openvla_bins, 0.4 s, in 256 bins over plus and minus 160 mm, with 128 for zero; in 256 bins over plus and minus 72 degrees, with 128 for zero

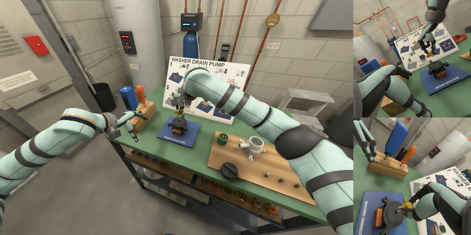R 11 -31 529, 1 74 67, -41 -61 68, 4, tips 13 27 105, 13 50 106, 6 37 57. L -139 42 472, 42 58 70, -20 81 -55, 81, tips 13 10 103, 18 -89 104, 3 -90 105. Base. Head 10 32. Camera 478, -3 -73 -68

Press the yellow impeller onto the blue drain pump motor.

129 136 137 128 129 129 0 128 128 128 128 128 128 128 128 128 135 128 145 128 128 128 255 128 128 128 128 128 128 128 128 128 128 128 128 128 128
